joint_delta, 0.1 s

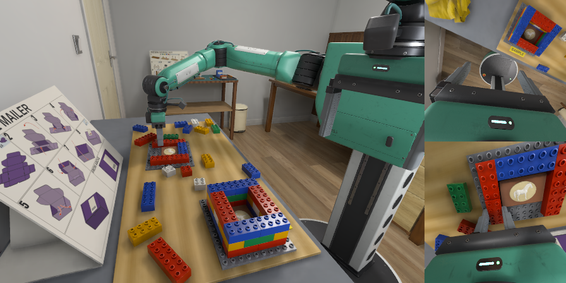R joints 107 66 -120 93 -84 74 43, 582 -477 40, 1 1 -100, 32 95 1, 30. L joints 108 40 -83 118 -69 100 -99, 454 133 259, 0 0 -100, 0 -100 0, 110. Torso joints 520. Base. Camera 799 264 389, -47 -77 -42, -86 51 3

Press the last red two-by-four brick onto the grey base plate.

R478495497491497478496490 L499497499496499501498500 B500500500
